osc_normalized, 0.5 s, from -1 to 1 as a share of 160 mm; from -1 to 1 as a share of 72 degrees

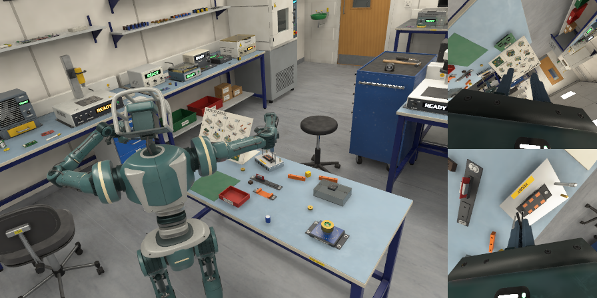R 351 -684 902, 0 0 -100, 95 -30 0, 3. L 501 54 1140, 49 -68 -55, 76 3 65, 36. Base. Camera -1157 7 1883, 84 -22 -50, -32 -94 -12

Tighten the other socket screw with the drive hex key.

[-0.001, 0.003, -0.002, 0.001, 0.000, -0.773, 0.99, 0.000, 0.000, 0.000, 0.000, 0.000, 0.000, 0.35, 0.000, 0.000, 0.000]
